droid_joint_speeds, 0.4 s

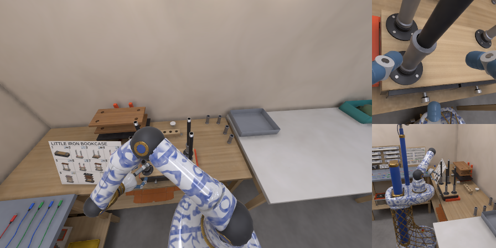R joints -47 56 42 104 101 -94 67, 334 349 946, 71 -41 -57, -48 -88 3, 79, tips 0 -48 147, 41 24 146, -41 24 146. Torso joints 583. Base. Head -6 46. Camera 20 143 1609, 69 -7 -72, -10 -100 0

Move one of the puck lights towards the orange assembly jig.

[0.00, 0.00, 0.00, -0.01, 0.00, 0.00, 0.00, 0.44, 0.000, 0.000, 0.000, 0.000, 0.000, 0.000, 0.000, 0.000, 0.000, 0.000, 0.000, 0.030, -0.001, 0.00, 0.00]
